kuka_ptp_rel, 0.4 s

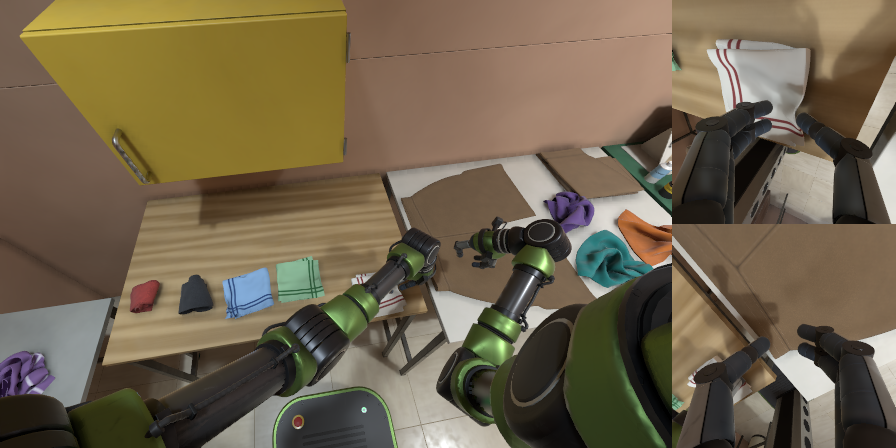R joints 46 6 106 50 -106 90, 451 -459 909, 21 -1 -98, -54 -84 -11, 30, tips 0 -24 145, 12 23 147, -12 23 147. L joints -54 37 48 11 -70 142, 428 -251 822, 0 36 -93, 0 -93 -36, 26, tips 0 22 145, 12 -21 146, -12 -21 147. Torso joints 658. Base. Head -9 54. Camera 105 -14 1654, 57 -9 -82, -15 -99 0

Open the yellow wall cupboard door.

R: PTP_REL {A1 0.00, A2 0.03, A3 -0.06, A4 0.00, A5 0.01, A6 -0.01}
R: GRIP(30.1)
L: PTP_REL {A1 2.70, A2 -6.76, A3 17.37, A4 4.57, A5 -5.25, A6 -0.41}
L: GRIP(30.0)
L: SET_thumb({thumb_x 0.0, thumb_y 1.4, thumb_z 0.2})
L: SET_index({index_x 0.0, index_y -2.0, index_z 0.1})
L: SET_middle({middle_x 0.0, middle_y -1.2, middle_z -0.2})
